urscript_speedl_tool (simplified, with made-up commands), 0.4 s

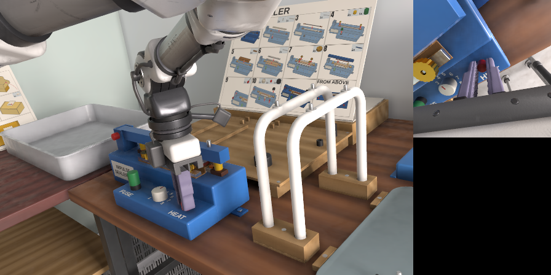R -85 310 577, 0 100 0, 40 0 -92, 14. Base. Camera 328, -5 33 94, 99 15 0

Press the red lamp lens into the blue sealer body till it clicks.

speedl(in_tool([0.000, 0.000, 0.007, 0.00, 0.00, 0.00]), a=5)
rq_move(187)
set_base([0.000, 0.000, 0.000])
